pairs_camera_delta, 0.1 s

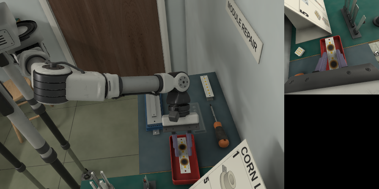R 131 183 786, 11 99 8, -99 10 11, 29. Camera 759, -16 -70 -70

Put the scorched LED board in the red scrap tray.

position x=+5 y=+12 z=+17 rotation rx=+0.2 ry=+0.7 rz=+0.7 grip=-4
